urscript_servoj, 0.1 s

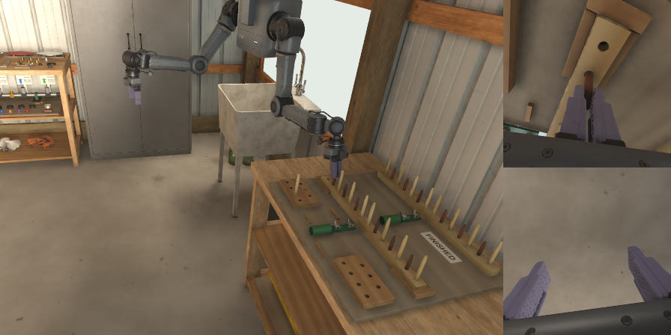R joints 33 -2 14 70 -38 -105 26, 595 -266 171, 0 0 -100, 0 100 0, 94. L joints 3 2 83 100 49 -86 -46, 43 679 97, 1 26 -97, -100 6 0, 10. Torso joints 607. Base. Camera 1108 1557 870, -50 -70 -50, -84 54 9
servoj([0.5750, -0.0346, 0.2432, 1.2241, -0.6607, -1.8329, 0.4569]) # right
rq_move(0) # right
servoj([0.0466, 0.0308, 1.4476, 1.7448, 0.8602, -1.4925, -0.8064]) # left
rq_move(228) # left
set_torso([0.607])
set_base([0.000, 0.000, 0.0000])

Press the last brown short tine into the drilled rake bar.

servoj([0.5745, -0.0336, 0.2429, 1.2233, -0.6607, -1.8318, 0.4569]) # right
servoj([0.0544, 0.0259, 1.4562, 1.7435, 0.8546, -1.4846, -0.8109]) # left
rq_move(184) # left
